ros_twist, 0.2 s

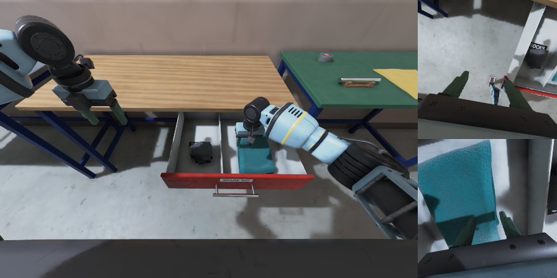R 599 -170 722, 1 1 -100, -1 100 1, 53. L 517 308 955, 1 0 -100, -1 -100 0, 80. Base. Head 0 52. Camera 206 0 1255, 62 0 -78, 0 -100 0

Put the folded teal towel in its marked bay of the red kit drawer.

right_twist: {linear: {x: -0.001, y: -0.004, z: 0.006}, angular: {x: 0.00, y: 0.00, z: 0.00}}
right_gripper: {position: 0.053}
left_twist: {linear: {x: 0.000, y: 0.000, z: 0.000}, angular: {x: 0.00, y: 0.00, z: 0.00}}
left_gripper: {position: 0.080}
cmd_vel: {linear: {x: 0.000, y: 0.000}, angular: {z: 0.00}}
head: {pan: 0.00, tilt: 0.00}
